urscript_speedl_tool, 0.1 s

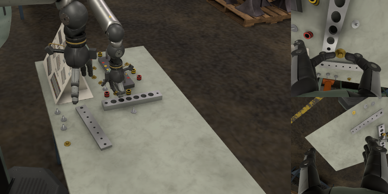R -178 591 832, 0 100 0, 2 0 100, 126, tips 0 -75 145, 23 74 147, 0 74 147, -23 74 147. L -91 904 1215, 0 100 0, 56 0 -83, 22, tips 0 22 129, 23 -92 138, 0 -17 131, -23 -92 138. Base. Camera 1008, 3 60 80, 100 -6 0

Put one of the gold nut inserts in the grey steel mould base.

speedl(in_tool([-0.001, 0.003, 0.000, 0.00, 0.00, 0.00]), a=5) # right
rq_move(0) # right
set_thumb([0.000, 0.000, 0.000]) # right
set_index([0.000, 0.000, 0.000]) # right
set_middle([0.000, 0.000, 0.000]) # right
set_ring([0.000, 0.000, 0.000]) # right
speedl(in_tool([0.083, -0.114, -0.050, 0.03, 0.04, -0.76]), a=5) # left
rq_move(242) # left
set_thumb([0.000, 0.000, 0.000]) # left
set_index([0.000, 0.000, 0.000]) # left
set_middle([0.000, 0.000, 0.000]) # left
set_ring([0.000, 0.000, 0.000]) # left
set_base([0.000, 0.000, 0.00])
